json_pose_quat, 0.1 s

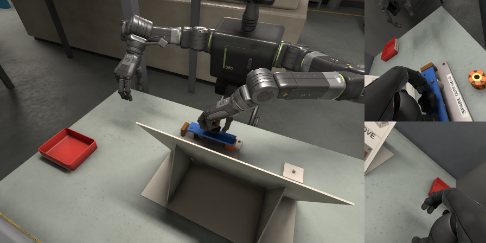R 520 -287 992, 0 0 -100, 100 0 0, 54, tips 15 12 125, 23 81 125, 6 81 125, -10 40 66, -22 39 60. L 508 33 938, 0 1 -100, -19 98 1, 45, tips 15 -16 124, 24 -76 125, 6 -76 125, -10 -42 60, -22 -40 55. Base. Camera 1004 149 1426, -66 -32 -68, -44 90 1
{"right": {"position": [0.520, -0.287, 0.992], "rotation": [0.001, -0.707, -0.707, 0.001], "gripper": 0.054, "thumb": [0.015, 0.012, 0.125], "index": [0.023, 0.081, 0.125], "middle": [0.006, 0.081, 0.125], "ring": [-0.010, 0.040, 0.066], "little": [-0.022, 0.039, 0.060]}, "left": {"position": [0.508, 0.033, 0.938], "rotation": [0.002, 0.093, -0.996, -0.005], "gripper": 0.045, "thumb": [0.015, -0.016, 0.124], "index": [0.024, -0.076, 0.125], "middle": [0.006, -0.076, 0.125], "ring": [-0.010, -0.042, 0.060], "little": [-0.022, -0.040, 0.055]}, "base": [0.000, 0.000, 0.000]}

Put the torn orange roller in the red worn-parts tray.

{"right": {"gripper": 0.055, "thumb": [0.016, 0.012, 0.124], "little": [-0.021, 0.040, 0.059]}, "left": {"rotation": [0.000, 0.286, -0.958, -0.003], "thumb": [0.015, -0.016, 0.125], "ring": [-0.010, -0.040, 0.064], "little": [-0.021, -0.040, 0.058]}}
